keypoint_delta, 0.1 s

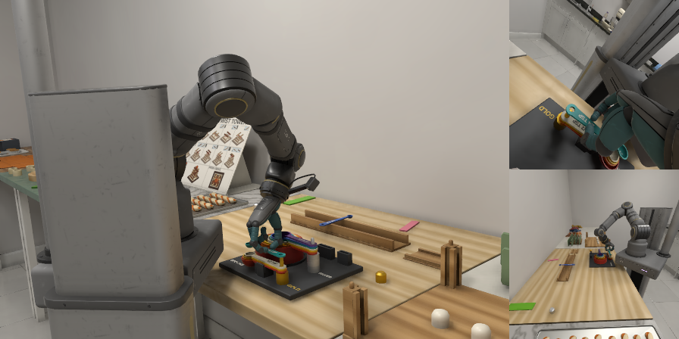R 5 373 1030, 11 98 -13, -79 1 -61, 3, tips 15 26 91, 16 47 92, 6 37 53. Base. Camera 444, -1 19 98, 100 6 0

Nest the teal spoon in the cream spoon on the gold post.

R500502499496500498503500503t501506498i501495498m500500500
